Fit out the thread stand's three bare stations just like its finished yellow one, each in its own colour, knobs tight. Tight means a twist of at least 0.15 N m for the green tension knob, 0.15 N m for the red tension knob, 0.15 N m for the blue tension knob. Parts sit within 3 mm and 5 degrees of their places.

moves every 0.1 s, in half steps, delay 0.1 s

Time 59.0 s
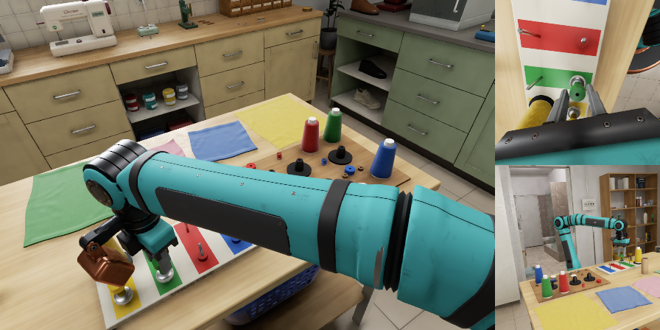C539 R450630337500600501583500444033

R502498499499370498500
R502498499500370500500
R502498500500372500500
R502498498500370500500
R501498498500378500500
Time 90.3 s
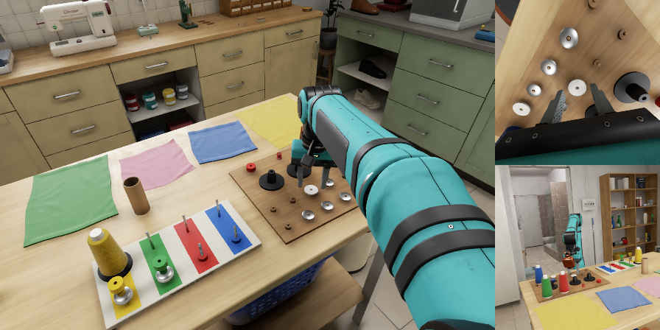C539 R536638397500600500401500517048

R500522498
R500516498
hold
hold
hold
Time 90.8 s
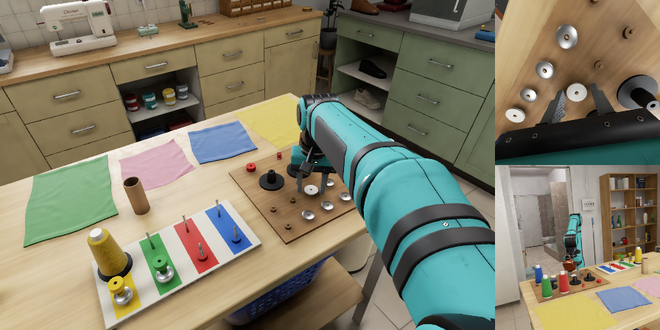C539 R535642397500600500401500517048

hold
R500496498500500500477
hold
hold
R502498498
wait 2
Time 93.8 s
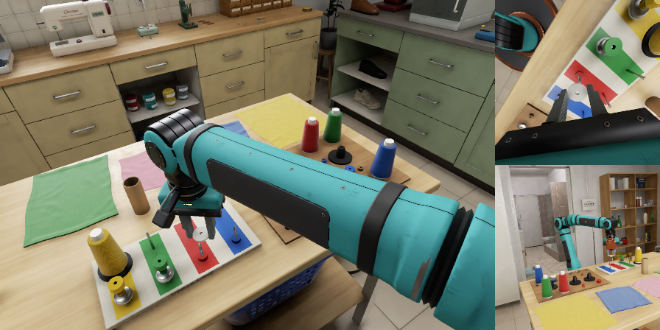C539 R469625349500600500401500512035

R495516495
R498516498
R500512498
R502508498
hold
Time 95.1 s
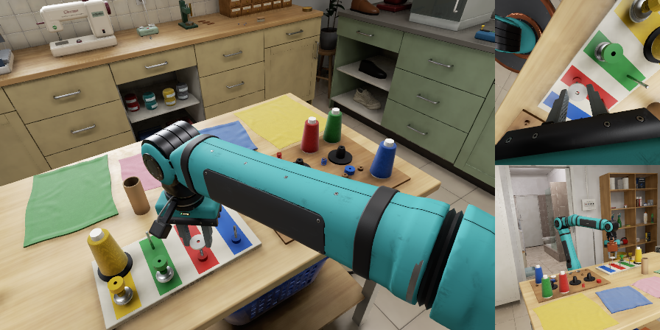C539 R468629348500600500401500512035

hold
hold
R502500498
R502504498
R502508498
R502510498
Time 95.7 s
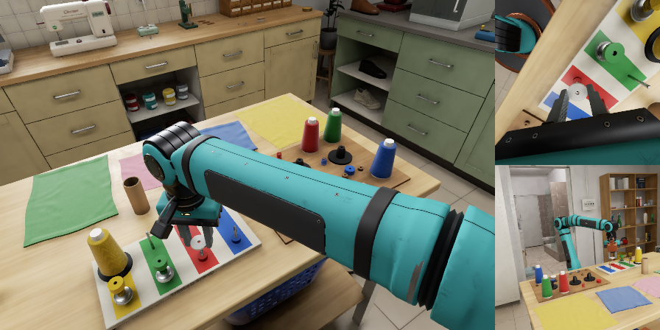C539 R468630348500600500401500512035

R502512498
R502512500
R502512500
R502510500
R502510498
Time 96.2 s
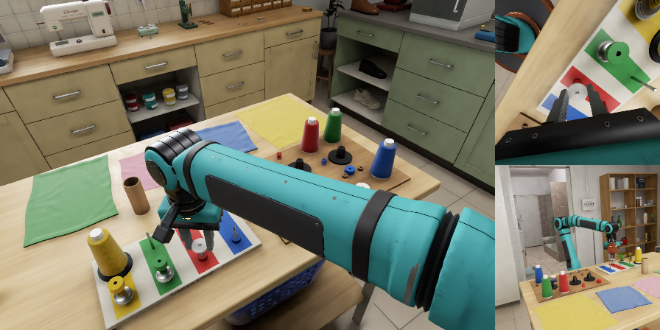C539 R468633348500600500401500512035

R502510498
R502512498
R502512498
R502510498
R502510500
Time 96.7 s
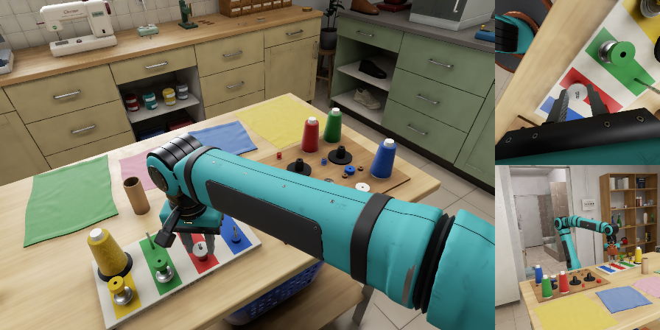C539 R468636348500600500401500512035

R502510500
R500512500
R502512498
R502512498
R502510498
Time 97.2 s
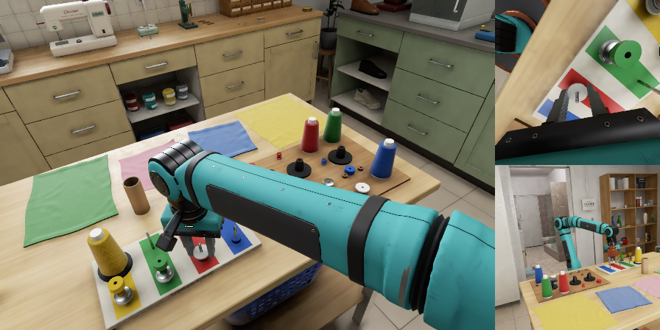C539 R468638348500600500401500512035

R502510498
R500508500
hold
hold
R502500498500500500510
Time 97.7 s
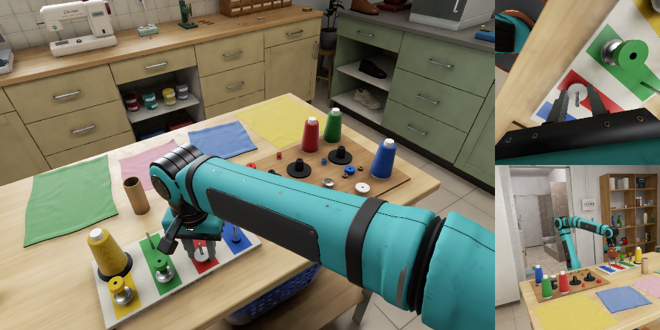C539 R468640348500600500401500512035

R502500498500500500508
hold
hold
R502494500
R502484500
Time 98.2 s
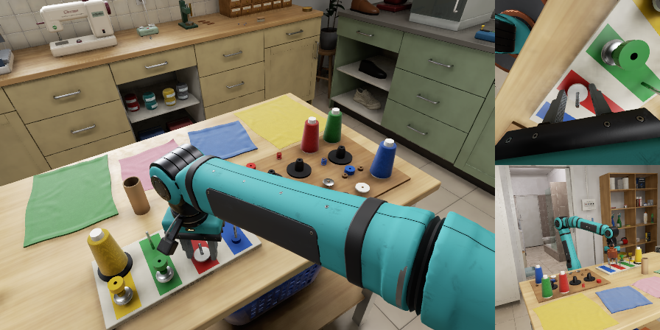C539 R468640348500600500401500512043

R502466500
R508440501
R521422505
R551420520
R583432534
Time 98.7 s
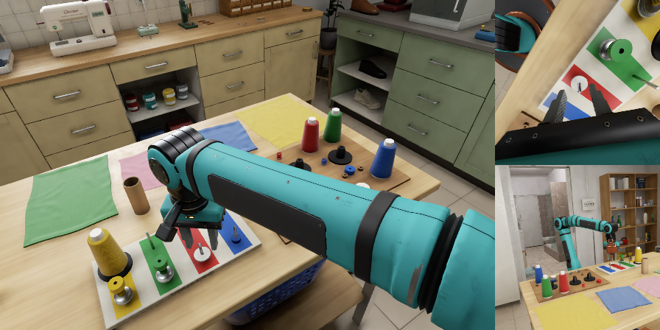C539 R470630349500600500401500512043

R611454547
R625476551
R632496554
R634508554
R634518556
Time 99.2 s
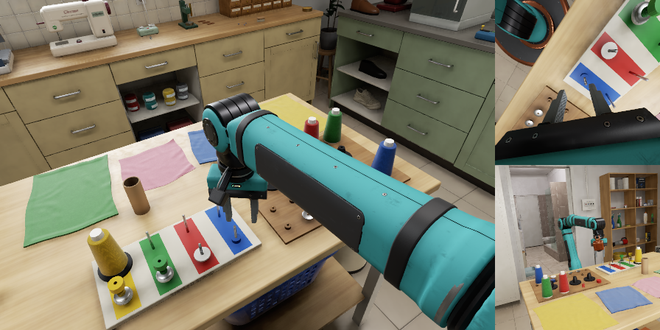C539 R494623359499600499401499512043

R634526556
R630532554
R623536551
R606538543
R585536532
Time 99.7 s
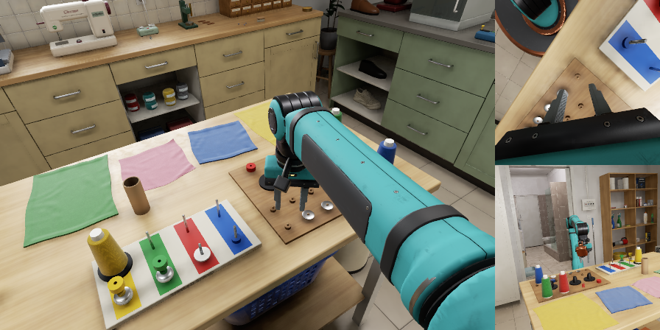C539 R520629371499600499401499512043

R559532523
R536526514
R519522508
R510520503
R506516499
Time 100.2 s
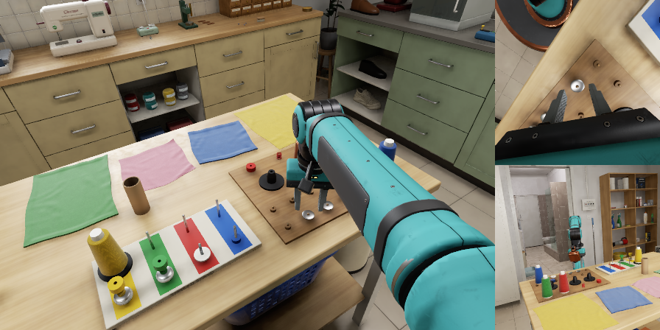C539 R530635375500600500401500512043

R502512500
hold
hold
R502500498
hold
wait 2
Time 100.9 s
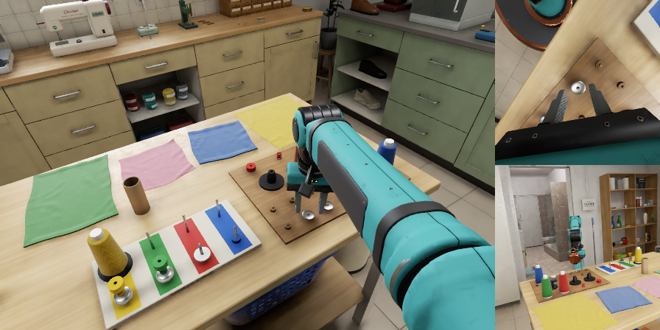C539 R530638375500600500401500512043

R500506498
R500516498
R500522498
R502520498
R502512500
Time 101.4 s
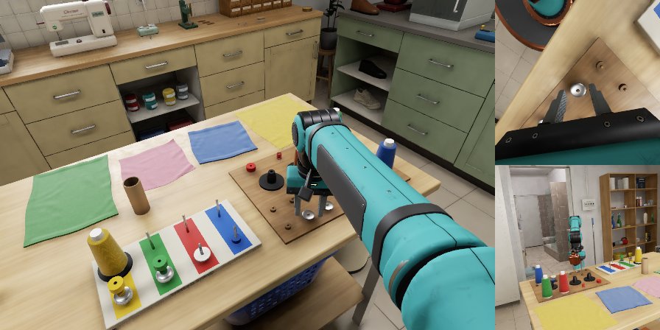C539 R530641375500600500401500512043

hold
hold
hold
R500498498500500500478
hold
hold
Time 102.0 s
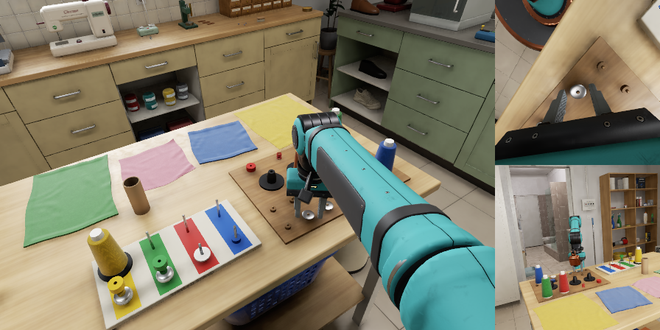C539 R530642375500600500401500512037

hold
R502496498
R502484498
R496470497502500502490
R470452486
R440442473500500500500
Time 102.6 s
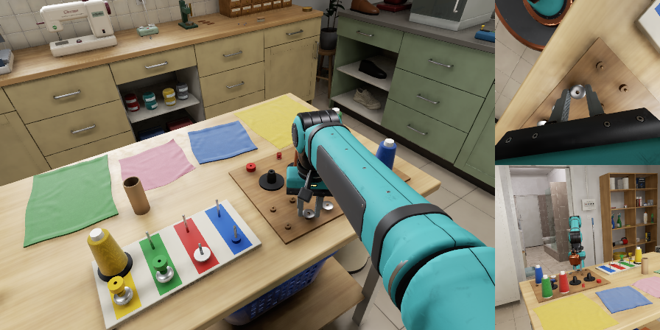C539 R530640375500600500401500512029

R408442459
R387446450
R376454443
R372460441
R372466441
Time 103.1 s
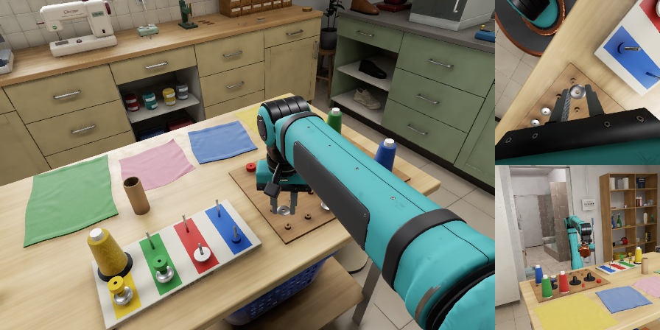C539 R511629367501600501401501512029

R370474442
R372480443
R380486446
R393492451
R412500460
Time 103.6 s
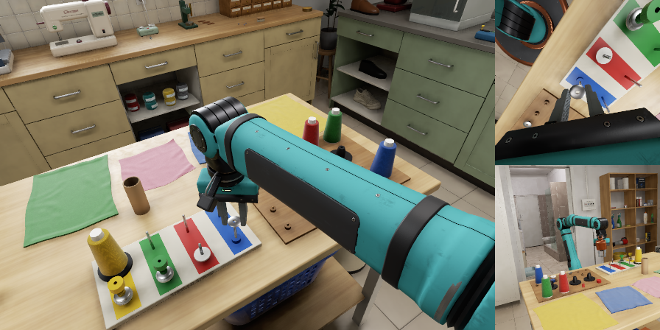C539 R484623355501600501401501512029

R430504468
R449510476
R466512482
R478514489
R489514493
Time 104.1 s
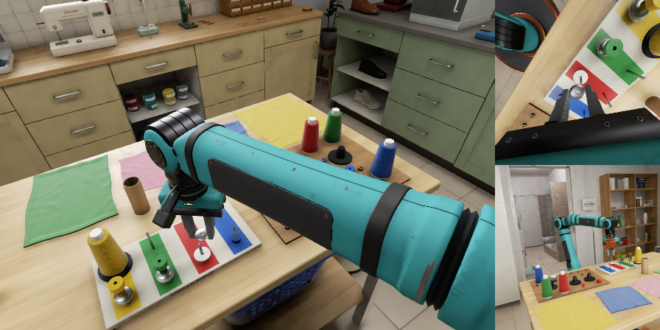C539 R470624349501600500401501512029

R496516497
R498516498
R500514498
hold
R502504498
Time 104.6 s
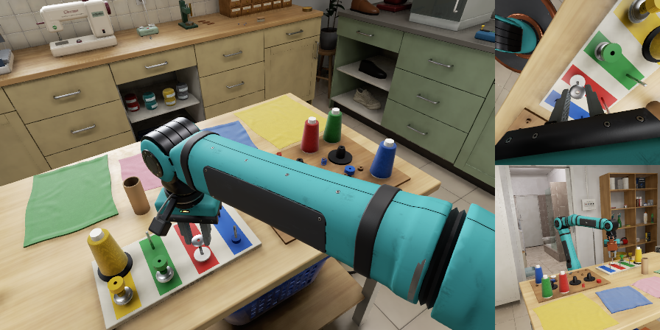C539 R468628348500600500401500512029

hold
hold
R502498500
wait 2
R502500498
R502504498
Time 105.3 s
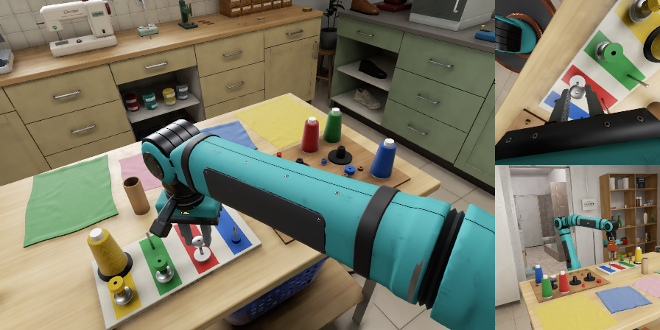C539 R468629348500600500401500512029

R502508498
R502510498
R502510498
R502510498
R502510498
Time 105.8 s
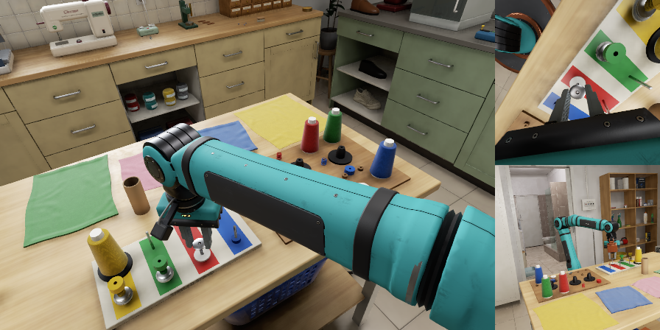C539 R468631348500600500401500512029

R500512498
R500512500
R502512500
R502510500
R502510498
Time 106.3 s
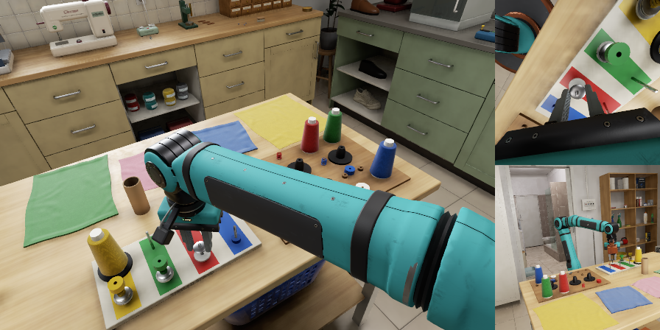C539 R468634348500600500401500512029

R502510498
R502510498
R502510498
R502510498
R500512500
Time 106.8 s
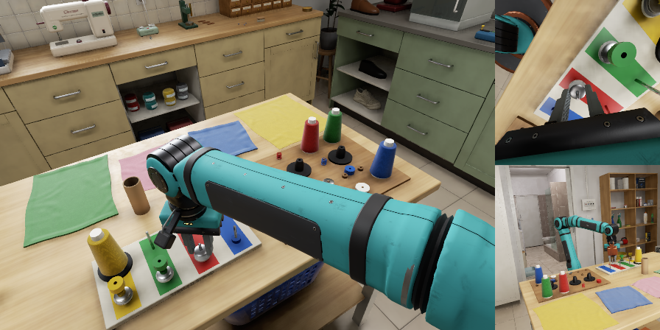C539 R468636348500600500401500512029

R502512500
R502510500
R502504498
hold
hold
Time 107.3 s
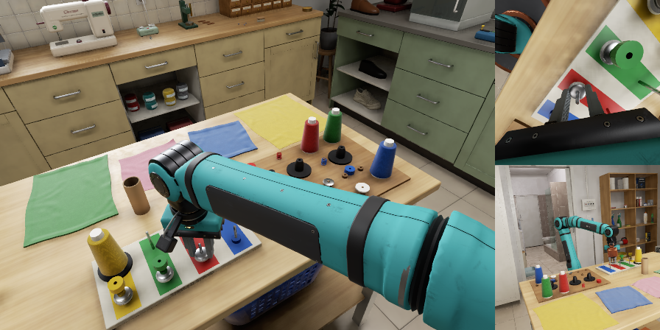C539 R468639348500600500401500512029

hold
R502498498500500500513
hold
hold
hold
R502490500
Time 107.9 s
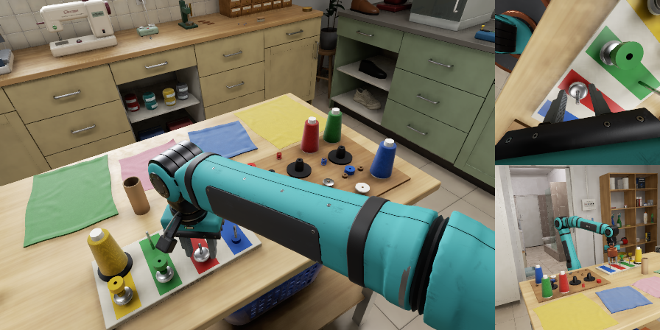C539 R468639348500600500401500512042

R502474500
R510452503
R523434509
R553430522
R590440539
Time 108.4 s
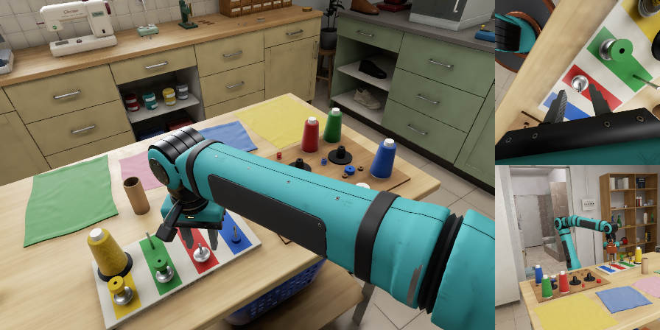C539 R470631349500600500401500512042

R617456552
R630474556
R632486556
R632498556
R632504556
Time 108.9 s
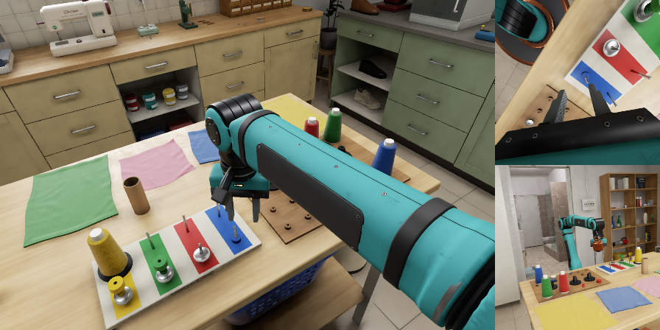C539 R494623360499600499401499512042

R632510558
R634514558
R635520560502500498500
R636526559
R635534560
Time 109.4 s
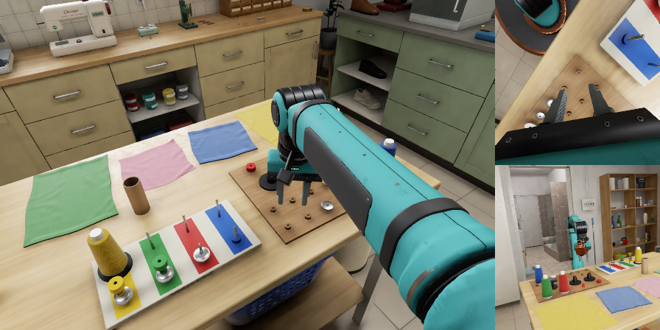C539 R522626372499600500401499512042

R617536550
R592536539
R560532525
R536530514
R519526506
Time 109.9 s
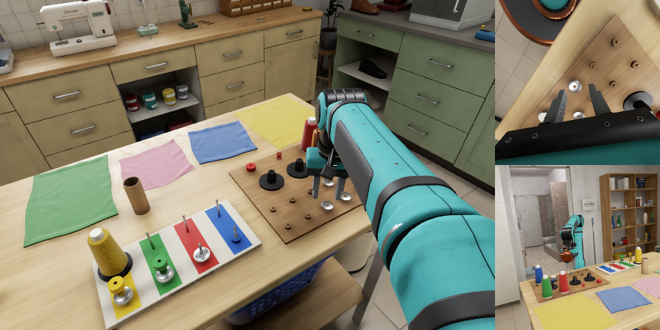C539 R542633382499600500401499512042

R508522501
R504516500
R502510500
hold
hold
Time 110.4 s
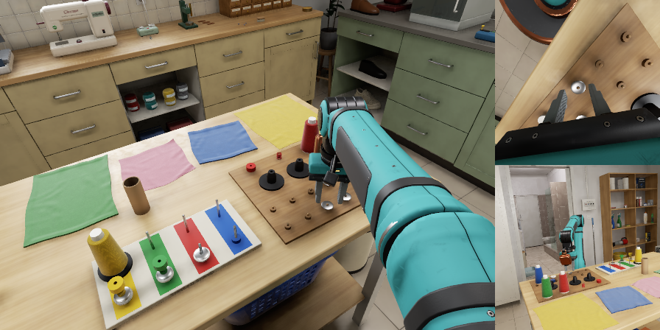C539 R544637382500600500401500512042

hold
R500508498
R498516498
R498522498
R500520498
hold
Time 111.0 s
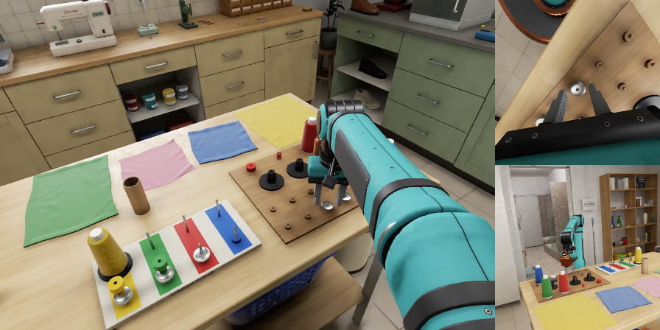C539 R543640382500600500401500512042

R502504498
hold
hold
R502498498500500500479
hold
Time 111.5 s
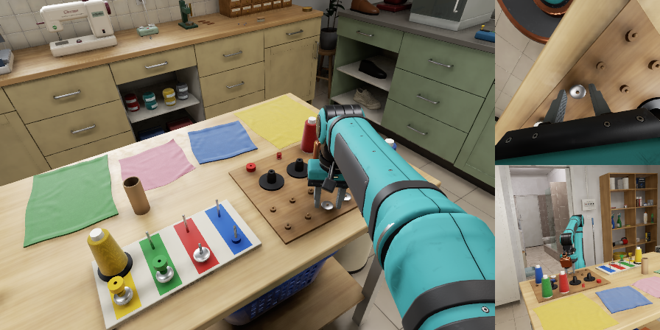C539 R543642382500600500401500512040

hold
hold
R500496498
R500486498
R493472495500498500500
R470460484500494500500
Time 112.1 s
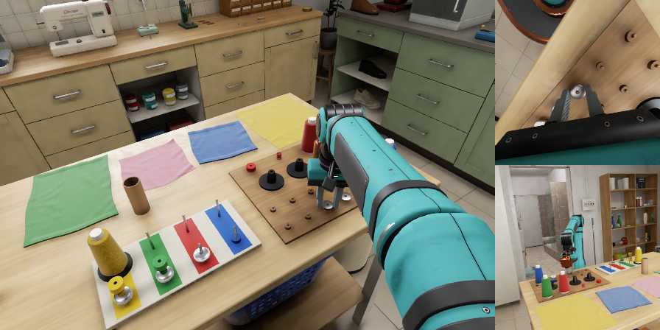C539 R543641382500600500401500512029

R440454471500490500500
R406454456500486500500
R384456445500482502500
R373460439500480502500
R371464438500480502500
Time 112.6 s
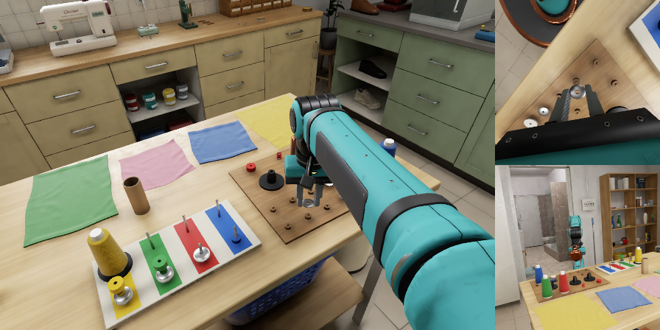C539 R527632375501600500400501503029

R371468440500480502500
R371470440498482504500
R370474440498482504500
R370478439498480504500
R369480439500480502500
